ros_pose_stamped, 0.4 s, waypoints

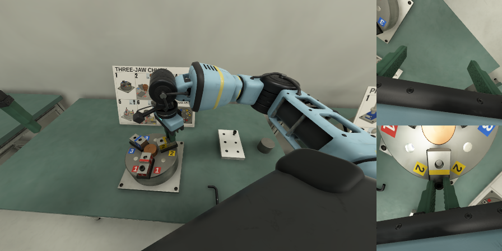R 488 -106 135, 0 0 -100, 97 22 0, 15. L 515 253 303, -1 0 -100, 0 100 0, 110. Base. Head -26 46. Camera 189 -35 507, 63 -30 -72, -44 -90 0
right_pose: {position: {x: 0.4882, y: -0.1063, z: 0.1347}, orientation: {x: 0.623, y: 0.783, z: 0.003, w: 0.001}}
right_gripper: {position: 0.0153}
left_pose: {position: {x: 0.5146, y: 0.2525, z: 0.3029}, orientation: {x: 0.000, y: -1.000, z: 0.001, w: 0.004}}
left_gripper: {position: 0.1100}
base: {forward: 0.0000, left: 0.0000, turn_left: 0.000}
head: {pan: -0.452, tilt: 0.801}

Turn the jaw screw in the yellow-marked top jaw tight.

right_pose: {position: {x: 0.4881, y: -0.1062, z: 0.1356}, orientation: {x: 0.909, y: 0.417, z: 0.002, w: 0.002}}
right_gripper: {position: 0.0000}
left_pose: {position: {x: 0.5140, y: 0.2523, z: 0.3033}, orientation: {x: 0.000, y: -1.000, z: 0.001, w: 0.004}}
head: {pan: -0.450, tilt: 0.800}
